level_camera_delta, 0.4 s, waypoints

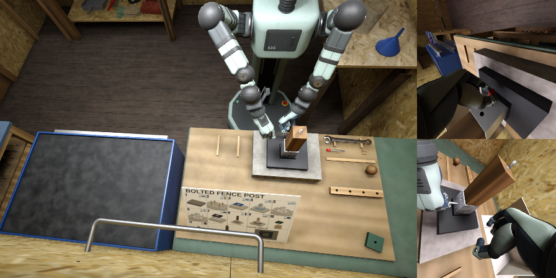R 148 910 401, 0 100 0, 56 0 -83, 20, tips 14 17 90, 14 62 92, 5 36 62, -8 34 56. L 268 1006 430, 17 67 -72, 93 -35 -11, 3, tips 13 -29 105, 13 -50 106, 5 -38 53, -8 -36 47. Base. Camera 1136, -8 92 39, 100 9 0

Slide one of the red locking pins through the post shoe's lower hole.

R500500500501499500501t500500500i500500500m500500500r500500499 L498500474500500500498t501490497i502511496m500500500r500501501 B500500500
